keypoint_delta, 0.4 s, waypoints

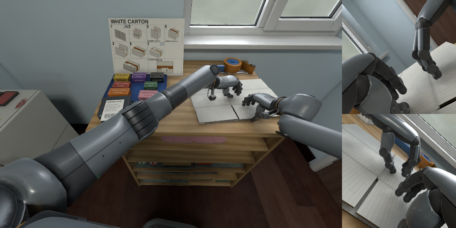R 355 470 442, -3 97 22, -11 -22 97, 66, tips 17 6 124, 27 88 124, 6 88 125, -16 88 121. L 313 460 549, 53 84 13, -81 55 -21, 13, tips 17 -32 123, 25 -61 125, 6 -61 125, -14 -62 121. Base. Camera 497, 0 74 67, 100 0 0

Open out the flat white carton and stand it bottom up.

R500500498497499528500494504t500500499i500500500m500500500r500500500 L499506500488509497510494503t500513503i500500500m500500500r500500500 B500500500
